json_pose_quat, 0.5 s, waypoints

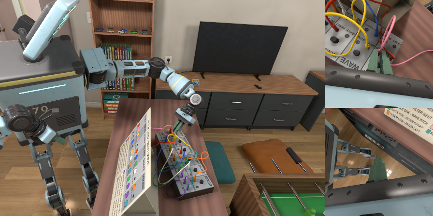R 288 8 185, -16 50 -85, 95 30 0, 0. L 366 539 78, 4 -66 -75, -100 -6 0, 7. Base. Camera 1005 -9 781, -68 48 -55, 54 84 7
{"right": {"position": [0.288, 0.008, 0.185], "rotation": [0.220, -0.568, -0.777, -0.161], "gripper": 0.000}, "left": {"position": [0.366, 0.539, 0.078], "rotation": [0.243, 0.680, -0.641, 0.260], "gripper": 0.007}, "base": [0.000, 0.000, 0.000]}

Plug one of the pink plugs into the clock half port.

{"right": {"position": [0.288, 0.009, 0.185]}, "left": {"position": [0.366, 0.539, 0.075], "rotation": [0.243, 0.681, -0.641, 0.260], "gripper": 0.000}}
